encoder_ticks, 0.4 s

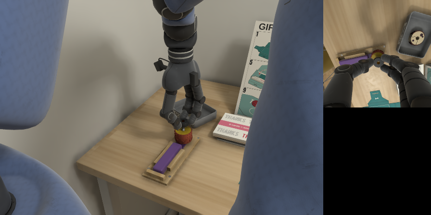R joints 147 -5 -124 112 -32 40 -146, 559 201 83, -1 0 -100, 100 -7 -1, 17, tips 0 -20 176, 15 20 177, -15 20 178. Torso joints 456. Camera 33 -228 553, 61 58 -53, 66 -75 -6
3716,1990,632,3317,1680,2500,385,17,0,-20,176,15,20,177,-15,20,178,456

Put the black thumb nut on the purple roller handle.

3711,1988,631,3320,1681,2492,387,2,0,-9,172,15,13,175,-15,12,175,456
